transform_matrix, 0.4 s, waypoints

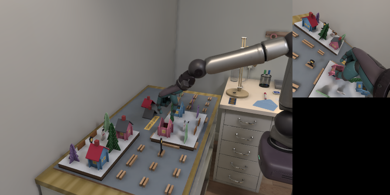R 561 160 167, 2 1 -100, 100 3 2, 22, tips 15 21 125, 15 71 125, 7 44 74, -10 40 66, -21 39 60. Base. Camera 282 1044 631, 36 -85 -39, -92 -39 0
matrix: -0.033 0.999 0.024 0.561 0.999 0.033 0.012 0.160 0.011 0.024 -1.000 0.167; gripper: 0.022; thumb: 0.015 0.021 0.125; index: 0.015 0.071 0.125; middle: 0.007 0.044 0.074; ring: -0.010 0.040 0.066; little: -0.021 0.039 0.060
base: 0.000 0.000 0.000

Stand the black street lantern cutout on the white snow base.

matrix: -0.005 1.000 0.010 0.550 1.000 0.005 0.002 0.248 0.002 0.011 -1.000 0.129; gripper: 0.016; thumb: 0.014 0.024 0.124; index: 0.015 0.070 0.125
base: 0.000 -0.001 0.000
